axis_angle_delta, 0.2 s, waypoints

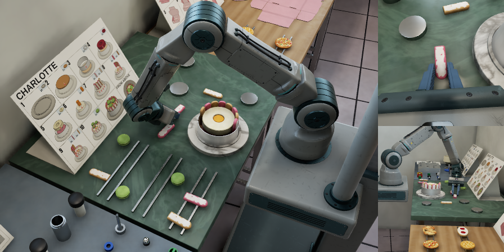R 498 -11 16, -16 -69 -71, -97 23 -1, 22. Base. Camera 40 898 1065, 27 -62 -74, -92 -39 -1

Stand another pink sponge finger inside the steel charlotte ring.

position: -0.1 0.0 1.2; rotation: 0.05 0.91 0.40 0.6; gripper: 2.2
base: 0.0 0.0 0.0
